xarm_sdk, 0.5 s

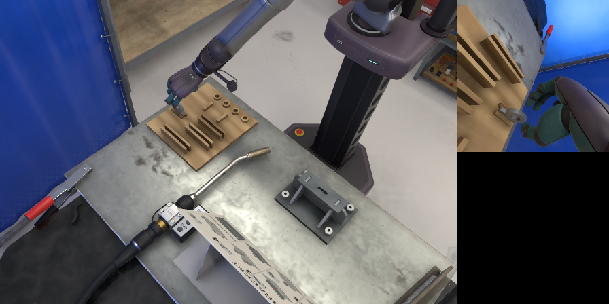R 563 -321 102, -1 -44 -90, 100 -1 0, 28, tips 15 25 124, 24 68 125, 6 68 125, -10 40 66, -21 39 59. Base. Camera 1092 375 1072, -42 -37 -83, -70 71 3
arm.set_servo_cartesian([563.3, -320.7, 101.8, -179.9, 26.2, 89.2])
arm.set_gripper_position(246)
arm.move_thumb(15.2, 25.0, 123.9)
arm.move_index(23.5, 67.6, 125.3)
arm.move_middle(6.5, 68.0, 125.2)
arm.move_ring(-9.8, 40.2, 66.2)
arm.move_little(-20.9, 39.5, 59.4)
base.move(0.0, 0.0, 0.0)

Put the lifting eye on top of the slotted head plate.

arm.set_servo_cartesian([563.7, -321.0, 77.7, -179.9, 26.3, 89.2])
arm.set_gripper_position(123)
arm.move_thumb(15.4, 30.6, 123.9)
arm.move_index(23.6, 58.2, 125.4)
arm.move_middle(6.5, 58.5, 125.2)
arm.move_ring(-9.9, 40.6, 66.1)
arm.move_little(-20.7, 39.5, 59.5)
